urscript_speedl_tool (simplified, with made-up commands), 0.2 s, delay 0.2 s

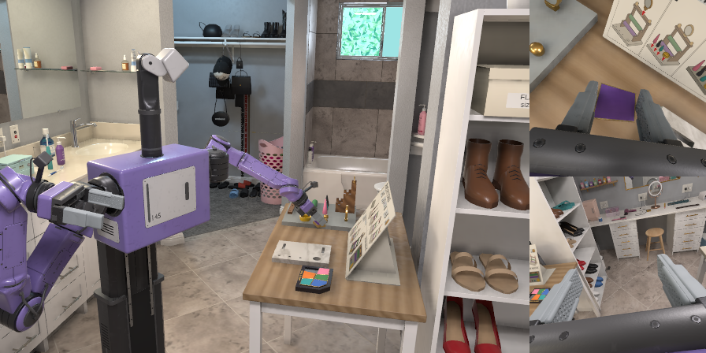R -314 327 856, 98 18 -7, -8 2 -100, 94. L 247 708 1785, 67 72 17, 24 1 -97, 49. Base. Camera 809, 0 28 96, 100 -1 0

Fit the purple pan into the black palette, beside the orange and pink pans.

right: speedl(in_tool([0.000, 0.000, 0.000, 0.00, 0.00, 0.00]), a=5)
right: rq_move(0)
left: speedl(in_tool([-0.043, 0.111, -0.043, -0.52, -0.02, 0.51]), a=5)
left: rq_move(139)
set_base([0.000, 0.000, 0.00])
